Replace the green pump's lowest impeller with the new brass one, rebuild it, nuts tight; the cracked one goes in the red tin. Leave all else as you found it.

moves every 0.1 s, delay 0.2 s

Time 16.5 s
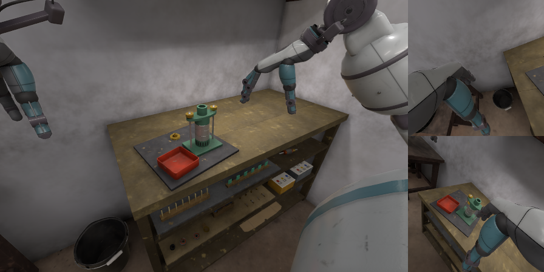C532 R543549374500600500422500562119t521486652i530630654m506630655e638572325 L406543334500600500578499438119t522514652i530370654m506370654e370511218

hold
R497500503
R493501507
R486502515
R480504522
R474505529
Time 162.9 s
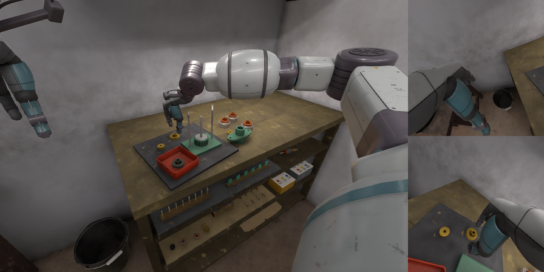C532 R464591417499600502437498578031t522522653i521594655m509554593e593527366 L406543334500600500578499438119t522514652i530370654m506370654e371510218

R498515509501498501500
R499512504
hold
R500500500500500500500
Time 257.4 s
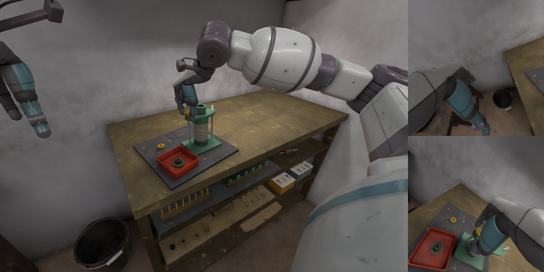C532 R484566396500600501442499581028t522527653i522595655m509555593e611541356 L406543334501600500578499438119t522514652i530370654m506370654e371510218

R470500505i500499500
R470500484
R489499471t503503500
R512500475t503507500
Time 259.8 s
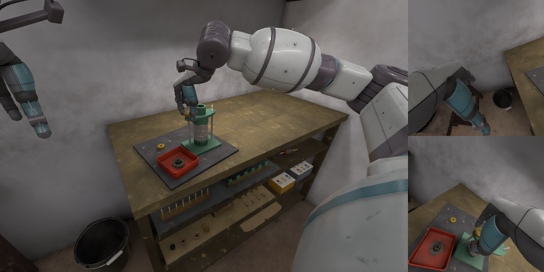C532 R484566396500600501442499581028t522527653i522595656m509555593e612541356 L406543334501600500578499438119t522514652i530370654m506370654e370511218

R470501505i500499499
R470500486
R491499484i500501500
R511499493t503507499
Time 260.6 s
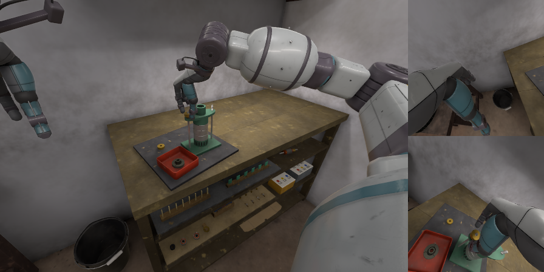C532 R481566399500600500442500581025t522527653i522590655m509555593e608536358 L406543334500600500578499438119t522514652i530370654m506370654e370511218

R500498500
R501490500
R499481500
R494478501
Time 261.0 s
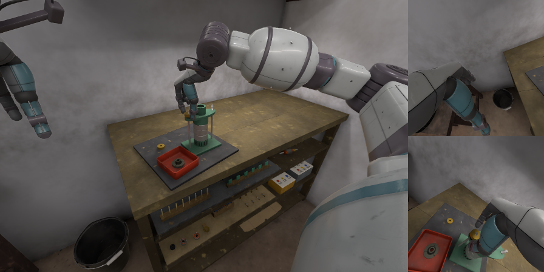C532 R481565399500600500442500581025t522526653i522590655m509555593e608536358 L406543334500600500578499438119t522514652i530370654m506370654e371510218

R487480501e487484507
R477492502
R468507503
R460517504
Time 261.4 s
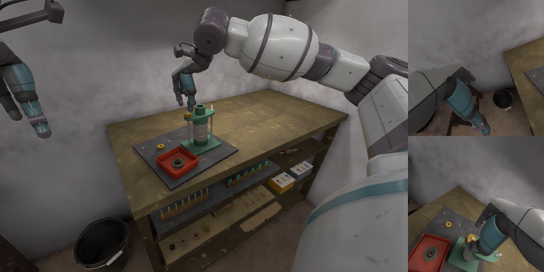C532 R477557399500600500442500581026t522526653i522590655m509555593e603529361 L406543334500600500578499438119t522514652i530370654m506370654e370510218

R457523504
R459531503
R465538503e469492511
R475544502
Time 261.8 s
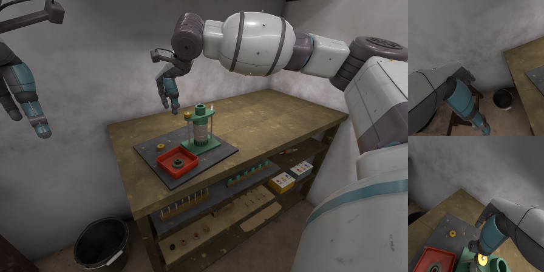C532 R463563400501600500442501581026t522526653i522590655m509555593e593521365 L406543334500600500578499438119t522514652i530370654m506370654e370510218

R484549502
R493551501
R499549500
R501539500
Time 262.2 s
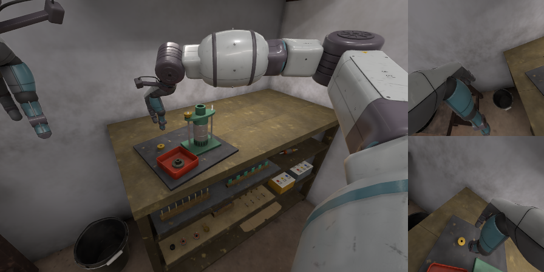C532 R451581401501600500442501581026t522526653i522590655m509555593e582519369 L406543334500600500578499438119t522514652i530370654m506370654e371510218

R501527500
R500513500
R500504499
hold
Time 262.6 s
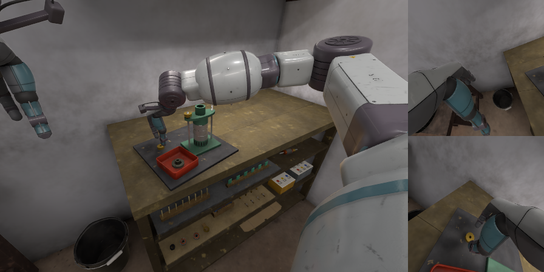C532 R451598401500600500442500581026t522526653i522590655m509555593e580522370 L406543334500600500578499438119t522514652i530370654m506370654e370511218

hold
hold
R500501500
R500506500
R500512499
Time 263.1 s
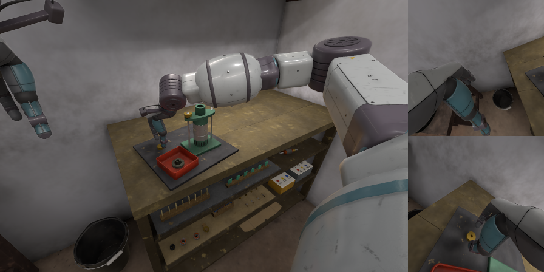C532 R451598401500600500442500581026t522526653i522590655m509555593e580522370 L406543334500600500578499438119t522514652i530370654m506370654e370511218

R499515499
R499514500e497507502
R500509500e500505501
hold
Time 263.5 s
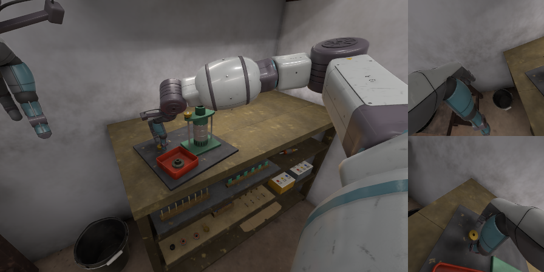C532 R451603401500600500442500581026t522526653i522590655m509555593e579524371 L406543334500600500578499438119t522514652i530370654m506370654e370510218

hold
hold
Rt500502500i500499500
Rt500505500i500495500
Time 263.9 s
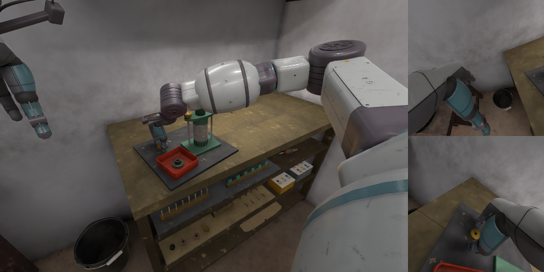C532 R451605401500600500442500581026t522526653i522590655m509555593e579524371 L406543334500600500578499438119t522514652i530370654m506370654e370511218

Rt500508500i501492500
Rt499500500i500496500
Rt500504499i500496499m500500499
Rt500509498i501491498m500500496
Rt501516497i502486497
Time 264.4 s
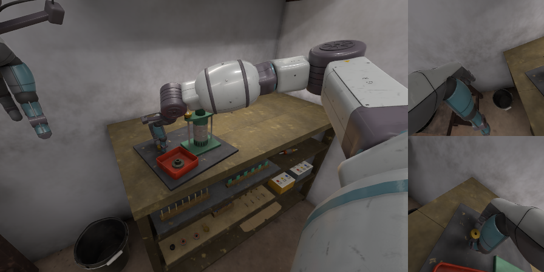C532 R451605401500600500442500581017t522532653i523584655m509555593e579524371 L406543334500600500578499438119t522514652i530370654m506370654e370511218

Rt501514497m500500496
Ri502488497m500500496
Rt501512497m500500496
Ri502487497m500500496
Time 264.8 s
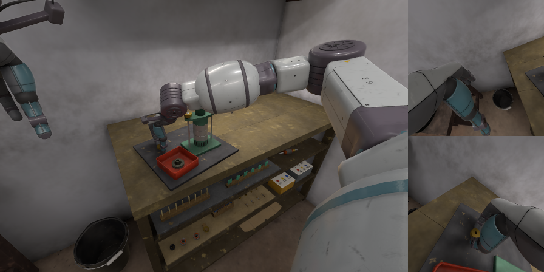C532 R451605401500600500442500581011t521536652i523581654m509555588e579524371 L406543334500600500578499438119t522514652i530370654m506370654e370511218

Rt501513497m500500496
hold
R500499500m500500496
R500491500
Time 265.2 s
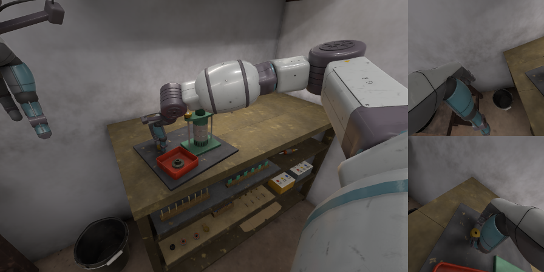C532 R451605401500600500442500581011t521536653i523580654m509555583e579524371 L406543334500600500578499438119t522514652i530370654m506370654e370511218

R500481500
R499465501t502513497m500501498
R500453500
R503446501
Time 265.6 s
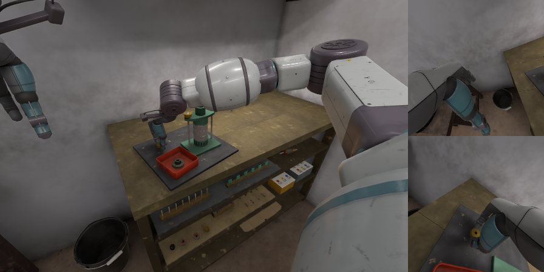C532 R451599401500600500442500581011t521536653i523581654m509555580e580522370 L406543334500600500578499438119t522514652i530370654m506370654e370511218

R507445502e510492495
R514447504e515497494
R522451506e519501493
R531458509e526507491
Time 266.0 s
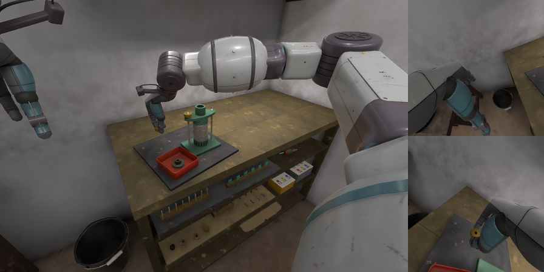C532 R452580401500600500442499581011t522536653i523581654m509556579e583519369 L406543334501600500578499438119t522514652i530370654m506370654e370511218

R539464510e529515490
R546473512e533521488
R549480513e533525487
R551486514
